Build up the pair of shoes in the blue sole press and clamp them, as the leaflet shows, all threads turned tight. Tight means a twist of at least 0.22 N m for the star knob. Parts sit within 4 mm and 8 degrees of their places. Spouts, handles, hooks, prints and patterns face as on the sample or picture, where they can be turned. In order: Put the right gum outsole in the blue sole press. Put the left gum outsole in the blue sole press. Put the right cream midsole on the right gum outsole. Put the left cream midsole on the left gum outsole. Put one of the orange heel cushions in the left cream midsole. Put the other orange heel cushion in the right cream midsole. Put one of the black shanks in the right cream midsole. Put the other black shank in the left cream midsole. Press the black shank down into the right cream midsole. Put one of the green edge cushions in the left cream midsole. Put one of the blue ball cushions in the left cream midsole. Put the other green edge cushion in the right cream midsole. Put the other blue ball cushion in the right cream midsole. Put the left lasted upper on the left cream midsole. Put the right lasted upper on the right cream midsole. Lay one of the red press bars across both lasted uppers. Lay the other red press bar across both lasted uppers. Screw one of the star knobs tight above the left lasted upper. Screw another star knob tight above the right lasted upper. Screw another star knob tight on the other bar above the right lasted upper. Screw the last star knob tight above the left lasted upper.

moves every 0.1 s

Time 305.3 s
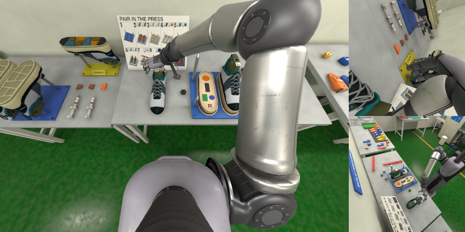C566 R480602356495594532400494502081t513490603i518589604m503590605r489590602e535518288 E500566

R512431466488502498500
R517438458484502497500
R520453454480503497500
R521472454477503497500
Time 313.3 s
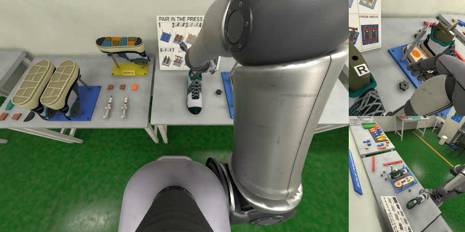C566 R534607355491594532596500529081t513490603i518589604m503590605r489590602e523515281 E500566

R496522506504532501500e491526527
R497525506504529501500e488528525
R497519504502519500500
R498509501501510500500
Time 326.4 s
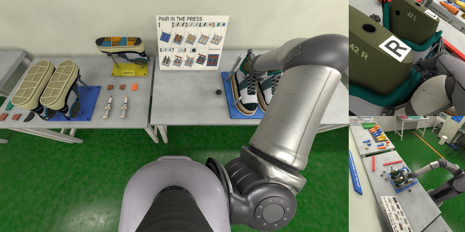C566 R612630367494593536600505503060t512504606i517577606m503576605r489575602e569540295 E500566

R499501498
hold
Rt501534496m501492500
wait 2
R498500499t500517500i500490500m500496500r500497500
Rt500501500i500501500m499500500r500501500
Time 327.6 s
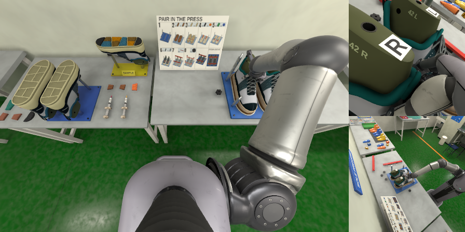C566 R612630368494593536600505503075t512497605i518584606m503585606r489584603e569541296 E500566

Rt500493498i500506498r501507500
Rt501494499r501504500
hold
Ri500501500
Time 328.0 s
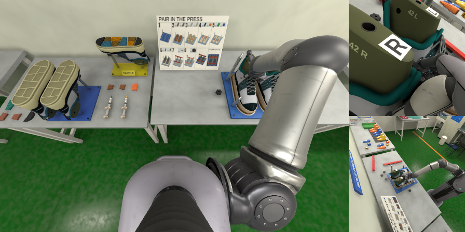C566 R612630368494593536600505503081t513490603i518588604m503589605r490590602e569541296 E500566

hold
hold
hold
R500494497
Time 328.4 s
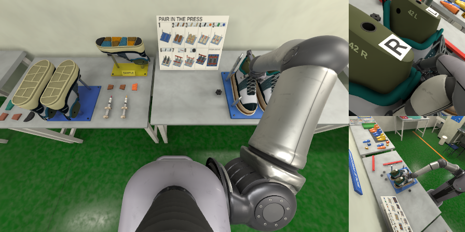C566 R612630368494593536600505503081t513490603i518589604m503589605r490590602e569541296 E500566

R500485493e505488492
R501470488e507476484
R502454482t499499500e508464474
R503440477e508457465
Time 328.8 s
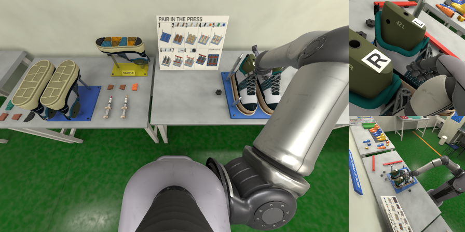C566 R613620364494593536600505504081t513490603i518589604m503589605r490590602e570534292 E500566

R503430474499498500500e510454456
R502430478498492499500e515461452
R499438487495483499500
R497452496493476498500
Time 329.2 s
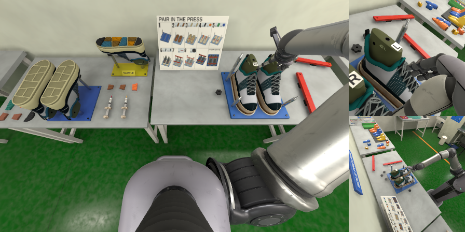C566 R614598358491594532599504515081t512489603i518589604m503589605r490590602e575521277 E500566

R495467503492474497500
R495480505494478497500
hold
R498496501498494499500
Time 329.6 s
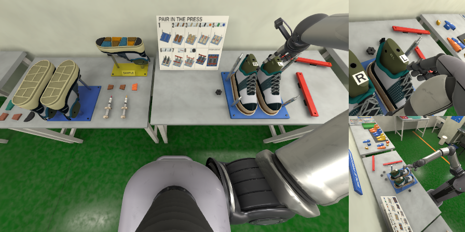C566 R612591358487596524593504537081t512489603i518589604m503589605r490590602e580520270 E500566

hold
hold
hold
B501498500
B503494500
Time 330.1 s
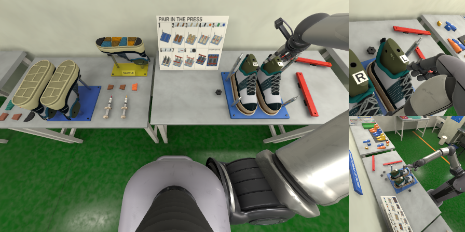C566 R613591358487596523593504538081t512489603i518589604m503589605r490590602e582521270 E500566

B505487500
B508480500
B512473500
B515467500
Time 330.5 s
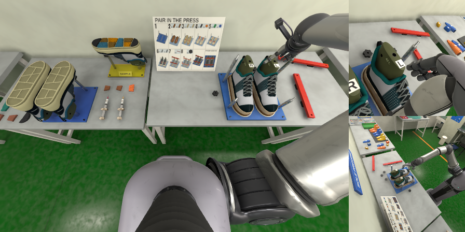C566 R613591358487596523593504538081t512489603i518589604m503589605r490590602e583521271 E500566

B517461500
B519455500
B522450500
B524445500
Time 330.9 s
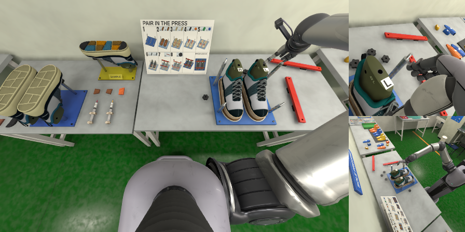C566 R613591358487596523593504538081t512489603i518589604m503589605r490590602e582521270 E500566

B526442500
B527438500
B529435500
B530433500
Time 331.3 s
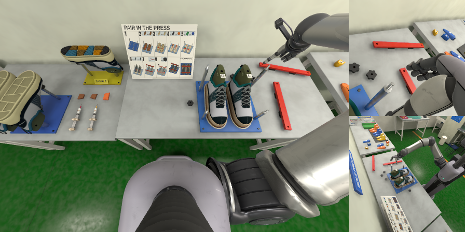C566 R613591358487596523593504538081t512489603i518589604m503589605r490590602e581521270 E500566

B530431500
B530430500
B530430500
B530431500
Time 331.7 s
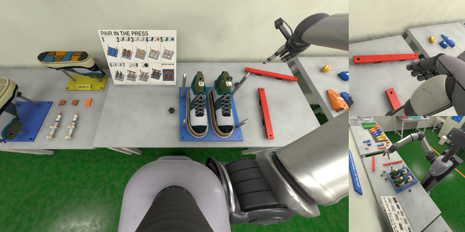C566 R612591358487596523593504538081t512489603i518589604m503589605r490590602e581521270 E500566

B530433500
B529435500
B528437500
B526440500
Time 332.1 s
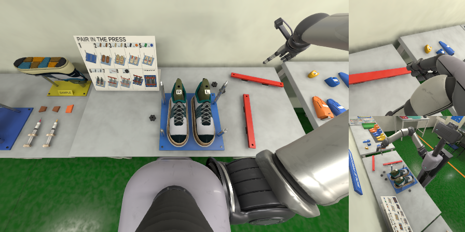C566 R612591358487596523593504538081t512489603i518589604m503589605r490590602e581521270 E500566

B525444500
B523449500
R497498499 B520454500
B517459500
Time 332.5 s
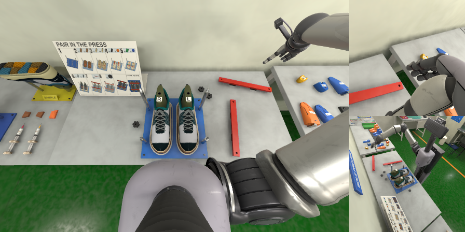C566 R612591358487596523593504538081t512489603i518589604m503589605r490590602e580520270 E500566

B515465500
B513472500
B510479500
B507485500
